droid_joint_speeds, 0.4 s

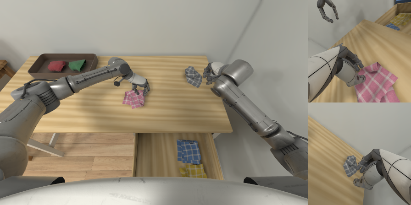R joints 19 42 -26 121 16 -77 46, 626 -287 1003, 18 0 -98, 98 0 18, 28, tips 15 29 134, 25 73 135, 7 73 136, -11 73 132. L joints 52 37 -62 87 87 -57 -44, 630 82 873, 0 2 -100, 2 100 2, 22, tips 15 -32 134, 25 -70 135, 6 -69 135, -11 -70 131. Torso joints 833. Base. Head 0 56. Camera 127 -1 1520, 56 0 -83, 0 -100 0

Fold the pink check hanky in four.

[0.00, 0.00, 0.00, 0.00, 0.00, 0.00, 0.00, 0.73, 0.000, 0.000, 0.000, 0.000, 0.000, 0.000, 0.000, 0.000, 0.000, 0.000, 0.000, 0.000, -0.11, 0.17, 0.06, 0.17, -0.05, 0.09, 0.15, 0.79, 0.000, 0.000, 0.000, 0.000, 0.000, 0.000, 0.000, 0.000, 0.000, 0.000, 0.000, 0.000, 0.000, 0.000, 0.000, 0.000, 0.00, 0.00]
